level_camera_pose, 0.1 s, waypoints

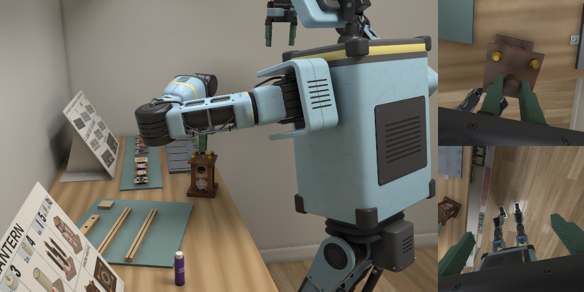R 229 87 1486, 0 100 0, 80 0 60, 110. L -49 412 1234, -1 100 0, 15 0 99, 23. Base. Camera 578, 0 31 95, 100 -1 0
R557522622500600500580500560110 L488603558499600500515500599023 B500500500

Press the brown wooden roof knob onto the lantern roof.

R557522622499600502580500560110 L488604559498600501515499599000
